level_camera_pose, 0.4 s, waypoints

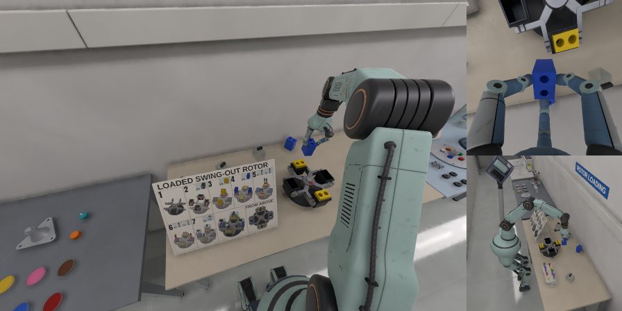R 366 489 552, 0 100 1, -87 0 49, 37, tips 0 -27 146, 23 13 146, -22 13 146. Base. Camera 683, 0 73 69, 100 0 0
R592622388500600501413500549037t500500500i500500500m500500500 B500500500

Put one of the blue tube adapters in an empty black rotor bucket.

R607624358500600500403500525022t500506498i493494497m506497498
